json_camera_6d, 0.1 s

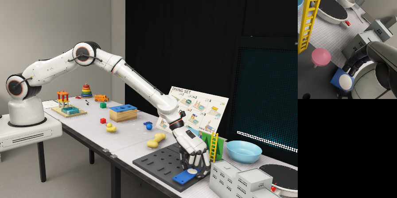R 188 303 1037, -3 97 25, 78 18 -60, 47, tips 21 33 176, 34 102 178, 9 100 177, -13 57 87, -29 56 78. Base. Camera 587, 3 -97 -25
{"arm": {"position": [0.188, 0.303, 1.037], "rotation": [0.625, -0.178, 0.760, 0.780, 0.183, -0.599], "gripper": 0.047, "thumb": [0.021, 0.033, 0.176], "index": [0.034, 0.102, 0.178], "middle": [0.009, 0.100, 0.177], "ring": [-0.013, 0.057, 0.087], "little": [-0.029, 0.056, 0.078]}, "base": [0.000, 0.000, 0.000]}

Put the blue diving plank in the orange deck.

{"arm": {"position": [0.189, 0.286, 1.032], "rotation": [0.625, -0.179, 0.760, 0.780, 0.183, -0.598], "gripper": 0.032, "thumb": [0.023, 0.051, 0.172], "index": [0.032, 0.091, 0.176], "middle": [0.008, 0.091, 0.175], "ring": [-0.014, 0.058, 0.083], "little": [-0.029, 0.057, 0.075]}, "base": [0.000, 0.000, 0.000]}
